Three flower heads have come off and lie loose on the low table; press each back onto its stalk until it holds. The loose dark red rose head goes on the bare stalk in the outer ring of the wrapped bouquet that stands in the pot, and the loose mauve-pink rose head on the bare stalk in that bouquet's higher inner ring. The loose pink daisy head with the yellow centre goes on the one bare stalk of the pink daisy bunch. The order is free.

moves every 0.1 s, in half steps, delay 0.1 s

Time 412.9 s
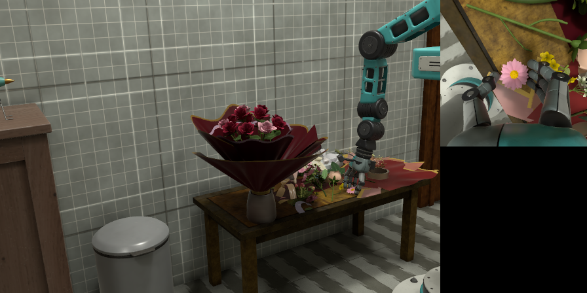C515 R614643621474597498491500600047t500469622i519528623m500531624r481529623

hold
Rm500501500
Ri500502500
hold
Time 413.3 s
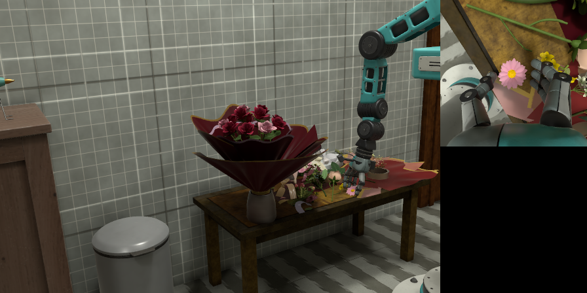C515 R614643621474597498491500600055t500465622i519534624m500535624r481534623

hold
hold
hold
hold
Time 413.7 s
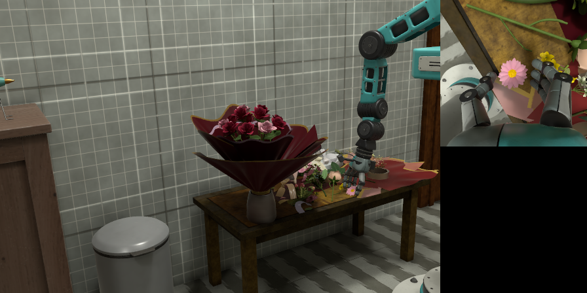C515 R614643621474597498491500600055t500464622i519535623m500535624r481534623

hold
hold
hold
hold
